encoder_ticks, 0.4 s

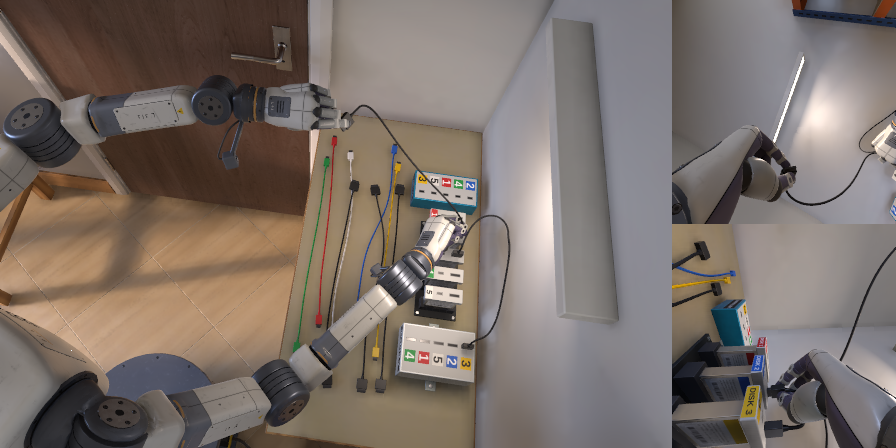R joints 34 25 8 64 26 -25 -62, 754 -535 933, 57 -62 -54, 82 45 36, 0, tips 14 47 121, 21 61 127, 1 53 123, -10 43 56, -22 42 51. L joints 90 0 -76 57 -66 15 116, 692 -243 1231, 63 -58 -52, 13 73 -67, 0, tips 15 -38 124, 16 -57 125, 6 -46 62, -10 -43 56, -22 -42 51. Torso joints 703. Base. Camera 207 -479 2000, 37 17 -91, 50 -86 4
2439,2331,2137,2774,2346,1762,1348,0,14,47,121,21,61,127,1,53,123,-10,43,56,-22,42,51,3070,2043,1183,2701,1303,2214,3369,0,15,-38,124,16,-57,125,6,-46,62,-10,-43,56,-22,-42,51,703,0,0,2048

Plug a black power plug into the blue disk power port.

2436,2347,2097,2699,2407,1823,1321,0,19,70,108,19,36,116,5,40,116,-10,43,56,-22,42,51,3069,2043,1183,2702,1302,2213,3368,0,15,-47,121,17,-48,122,6,-46,62,-10,-43,56,-22,-42,51,702,0,0,2048
